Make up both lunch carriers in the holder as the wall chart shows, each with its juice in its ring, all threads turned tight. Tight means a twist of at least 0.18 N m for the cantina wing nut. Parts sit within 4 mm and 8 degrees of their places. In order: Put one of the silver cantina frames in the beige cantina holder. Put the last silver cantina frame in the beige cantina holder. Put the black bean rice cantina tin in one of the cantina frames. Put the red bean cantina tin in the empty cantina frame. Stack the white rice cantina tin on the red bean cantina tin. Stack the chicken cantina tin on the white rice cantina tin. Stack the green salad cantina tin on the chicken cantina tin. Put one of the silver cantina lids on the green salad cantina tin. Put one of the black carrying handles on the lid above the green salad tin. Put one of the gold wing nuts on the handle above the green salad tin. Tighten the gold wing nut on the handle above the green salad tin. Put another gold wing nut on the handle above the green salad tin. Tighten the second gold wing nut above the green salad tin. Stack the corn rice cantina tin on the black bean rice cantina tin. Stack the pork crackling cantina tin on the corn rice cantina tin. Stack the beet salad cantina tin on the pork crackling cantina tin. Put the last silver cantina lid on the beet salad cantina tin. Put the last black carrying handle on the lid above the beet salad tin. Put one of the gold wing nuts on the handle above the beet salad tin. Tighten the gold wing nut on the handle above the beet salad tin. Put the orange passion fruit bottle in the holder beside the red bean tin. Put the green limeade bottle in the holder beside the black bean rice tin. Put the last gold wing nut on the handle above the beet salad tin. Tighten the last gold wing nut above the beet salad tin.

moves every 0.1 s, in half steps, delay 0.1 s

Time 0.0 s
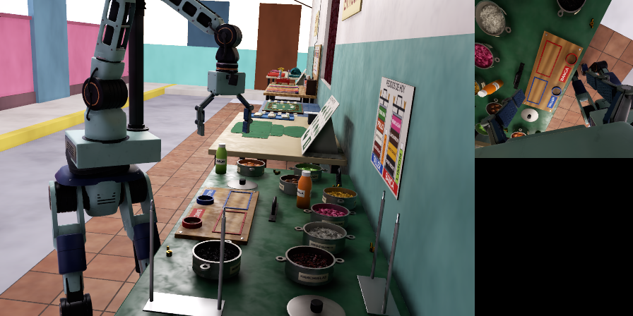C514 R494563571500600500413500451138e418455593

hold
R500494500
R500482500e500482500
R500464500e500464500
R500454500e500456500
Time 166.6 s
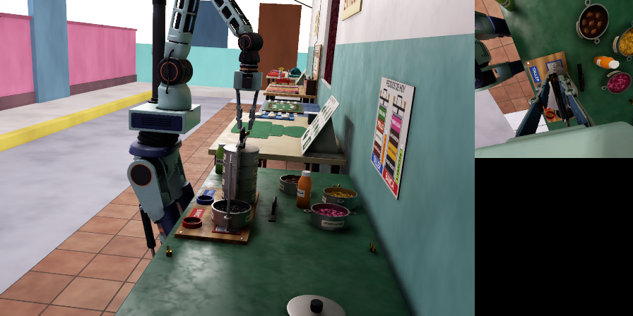C514 R511566637500600500599500511024e457438675

R500500500500438498500
R500500500500474500500
R500500500500488500500
R500500500500490500500
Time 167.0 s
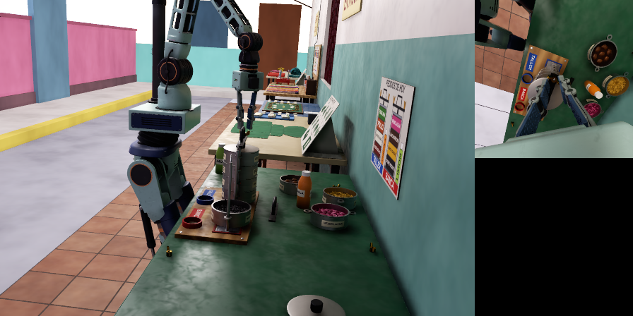C514 R511566637500600500587500549024e457438675

R500500500500490500500
R500500500500488500500
R500500500500490500500
R500500500500490500500
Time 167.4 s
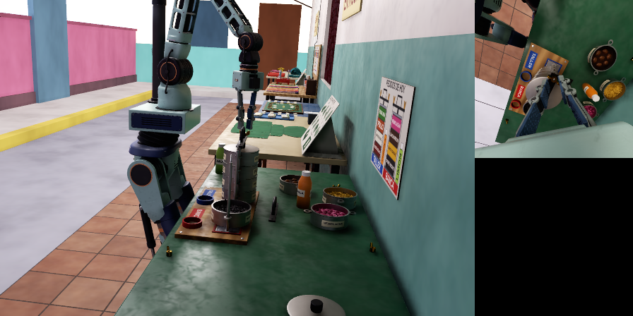C514 R511566637500600500582500557024e457438675

R500500500500488500500
R500500500500490500500
R500500500500490500500
R500500500500488500500
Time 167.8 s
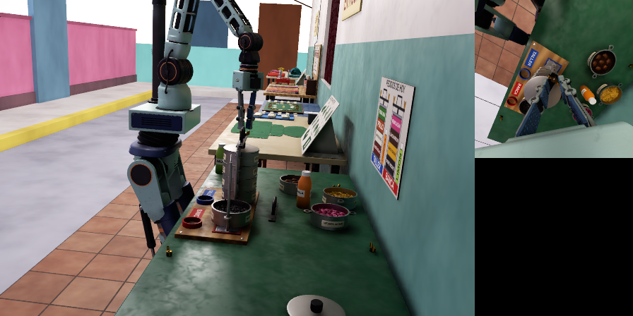C514 R511566637500600500578500563024e457438675

R500500500500488500500
R500500500500490500500
R500500500500490500500
R500500500500490500500
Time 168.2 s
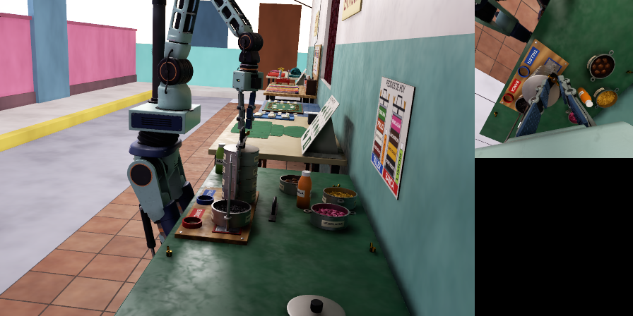C514 R511566637500600500572500569024e457438675

R500500500500488500500
R500500500500488500500e496500491
R500502502500490500500e492500484
R498502500500490500500e488500481
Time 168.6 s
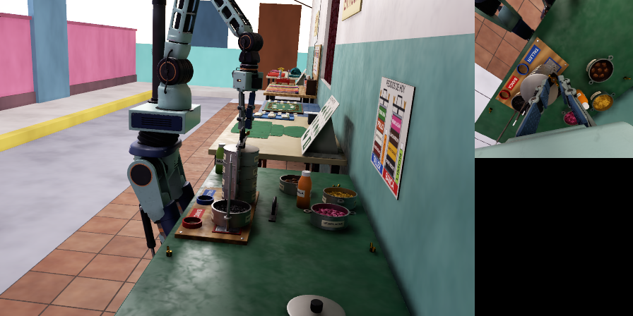C514 R511566637500600500566500575024e456438673

R500502500500490498500e488500481
R502516500500494498500
R500534500
R501528502502498500500
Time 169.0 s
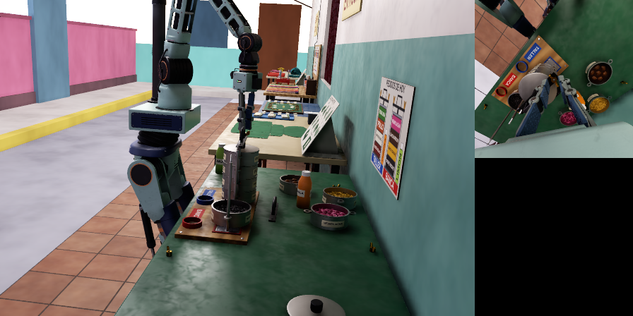C514 R511568637500600500561500579024e456439668

R500510500500504500476
R500500500500546500500
R500500500500592500500
R500500498500614502500
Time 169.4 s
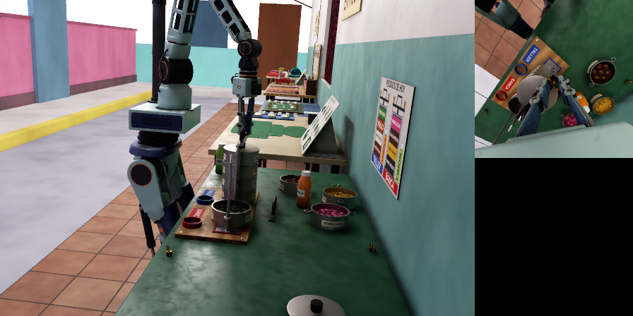C514 R511571637500600501578500563014e457439668

R500500500500618502500
R500500500500620502500
R500500500498620501500
R500500500498620501500
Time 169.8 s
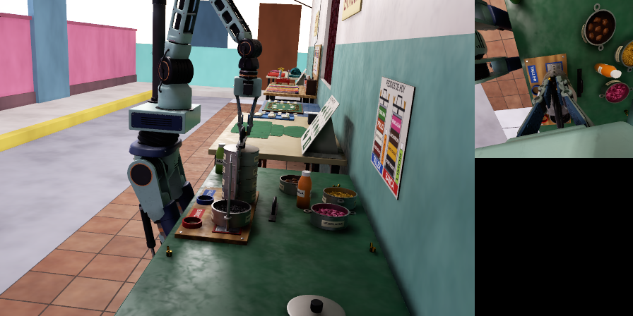C514 R511571637500600500595500468013e458439669

R500500500500618502500
R500500500500618500500
R500500500500620502500
R500500500500620502500
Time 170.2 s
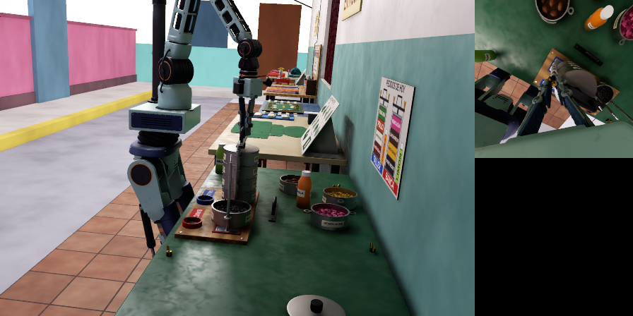C514 R511571637500600500534500406013e459439670

R498500500500618502500
R498500500500620500500
R500500500500620502500e498500500
R500500500500620502500
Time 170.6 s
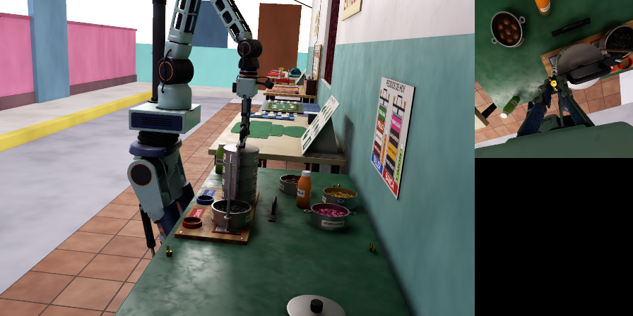C514 R511571637500600500457500410013e459439671

R498498500500618500500
R500498500500620500500
R500498502500620502500
R500498502500618502500
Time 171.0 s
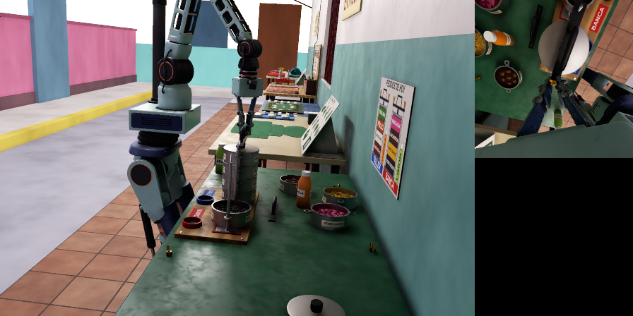C514 R511571637500600500403500477013e460439672

R500498502500618502500
R500498500500618500500
R500498500500620500500
R500498500500620502500
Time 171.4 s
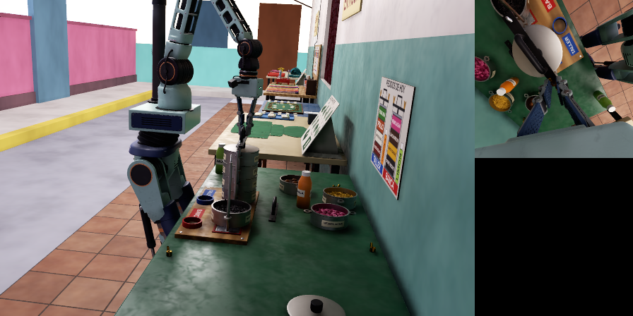C514 R511571637500600500428500570013e460439673

R500498500500620502500
R500498500500620502500
R500498500498614501500
R500498500498582501500
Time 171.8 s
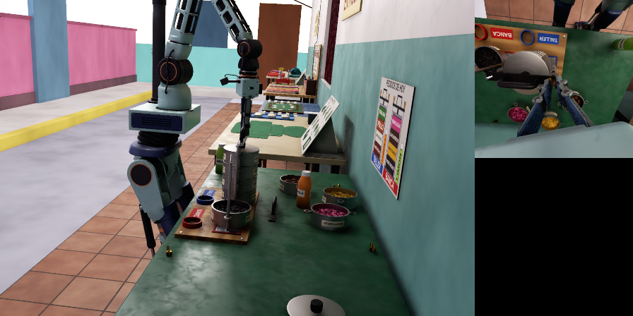C514 R511571637500600501498499600013e461439674

R500498500500544500500
R500498500500524500500
R500498500500520500500
R500498500500520500500
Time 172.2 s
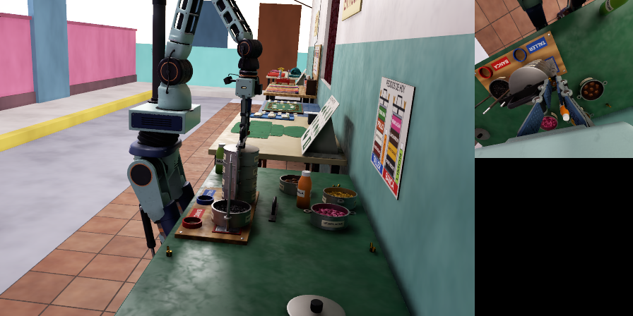C514 R511571637500600500532500595013e461439674

R500498500500520500500
R500498500500520500500
R500498498500518500500
R500498500500520500500e506500508
